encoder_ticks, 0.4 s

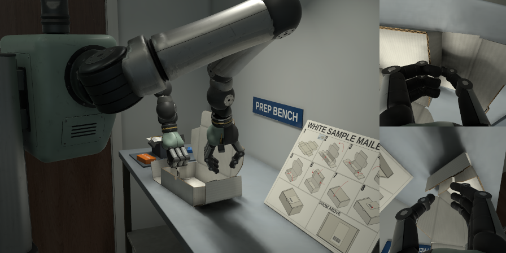R joints 118 33 -126 123 -48 -5 36, 504 -100 1025, 27 21 -94, -74 67 -7, 32, tips 0 -25 145, 23 24 146, 0 24 146, -23 24 146. L joints 95 43 -115 95 -56 12 45, 541 197 917, -2 -27 -96, 12 96 -27, 0, tips 0 0 145, 23 -11 107, 0 -11 108, -23 -11 109. Torso joints 800. Base. Camera -304 -948 1391, 61 77 -21, 78 -62 0
3396,2428,618,3443,1501,1992,2458,32,0,-25,145,23,24,146,0,24,146,-23,24,146,3125,2535,734,3123,1413,2185,2565,0,0,0,145,23,-11,107,0,-11,108,-23,-11,109,800,0,0,2048

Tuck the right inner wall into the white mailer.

3409,2489,619,3364,1465,2219,1868,32,0,-25,145,23,24,146,0,23,146,-23,23,146,3114,2520,726,3106,1412,2182,2564,0,0,1,145,23,-11,111,0,-11,108,-23,-11,114,799,0,0,2048
